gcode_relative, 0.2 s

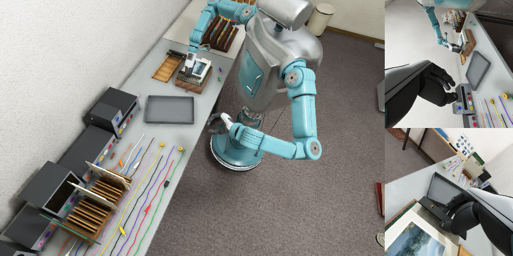R 394 -232 122, 1 1 -100, 65 76 2, 17, tips 15 31 124, 24 63 126, 7 63 125. L 469 290 301, 61 -32 -73, 25 95 -21, 15, tips 15 -32 124, 24 -62 125, 6 -62 125. Base. Camera 752 772 1110, -21 -52 -83, -95 30 5

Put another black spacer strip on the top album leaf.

T1 G91 G1 X0.1 Y1.7 Z-2.2 A0.0 B0.0 C0.2 S2.5
T2 G91 G1 X0.0 Y0.0 Z0.0 A0.0 B0.0 C0.0 S14.8
